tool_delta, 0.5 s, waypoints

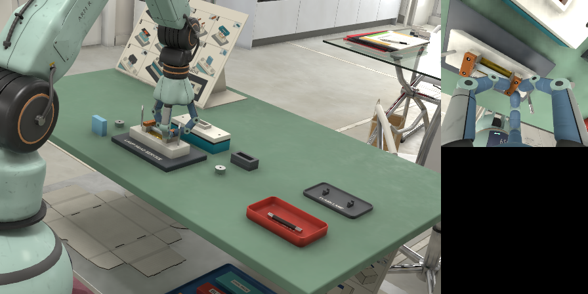R -56 594 1410, 0 100 1, 72 0 -70, 15, tips 0 -17 132, 12 9 131, -12 8 131. Base. Camera 629, 4 40 92, 99 -10 0

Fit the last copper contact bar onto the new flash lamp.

R500500500500500500504t500497500i503502500m497502500 B500500500
